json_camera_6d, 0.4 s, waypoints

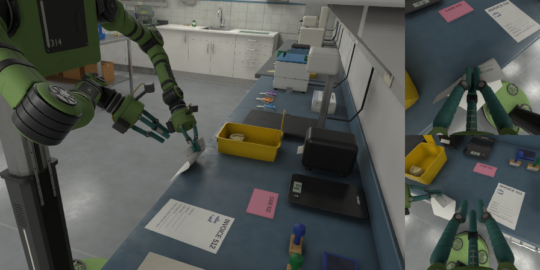R -111 0 869, 78 54 32, 38 0 -92, 21. L -24 50 1060, 38 86 -35, -57 -9 -82, 6. Camera 552, 4 -91 -41
{"right": {"position": [-0.111, 0.000, 0.869], "rotation": [0.496, -0.843, 0.206, 0.381, -0.002, -0.925], "gripper": 0.021}, "left": {"position": [-0.024, 0.050, 1.060], "rotation": [0.731, -0.511, -0.452, -0.566, -0.086, -0.820], "gripper": 0.006}}

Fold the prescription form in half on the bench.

{"right": {"position": [-0.111, 0.000, 0.869], "rotation": [0.496, -0.843, 0.206, 0.381, -0.002, -0.925], "gripper": 0.020}, "left": {"position": [0.055, 0.056, 0.942], "rotation": [0.790, -0.351, -0.502, -0.534, 0.007, -0.845], "gripper": 0.008}}
